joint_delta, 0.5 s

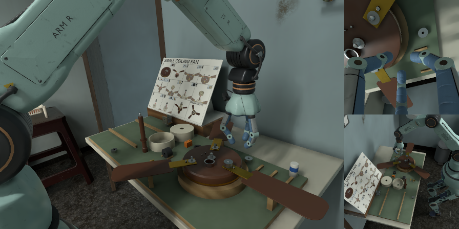R joints 20 32 91 4 49 40, 489 -185 885, -1 0 -100, 46 -89 -1, 35, tips 0 -25 147, 22 13 146, -22 13 146. Torso joints 239. Base. Camera -77 -395 1198, 72 60 -35, 62 -78 -8

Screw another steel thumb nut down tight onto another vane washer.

R485575401492522045501t500500500i500500500m500500500 B500500500
